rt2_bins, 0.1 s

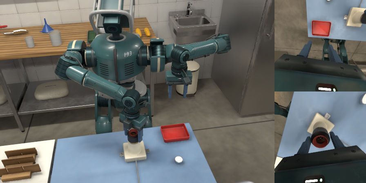R 446 86 116, 0 0 -100, 58 82 0, 64. L 315 291 240, -1 0 -100, 0 -100 0, 55. Base. Camera 1238 136 919, -82 -3 -58, -1 100 -3

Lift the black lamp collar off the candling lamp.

0 128 128 128 128 128 113 199 128 128 128 128 128 128 126 128 128 128
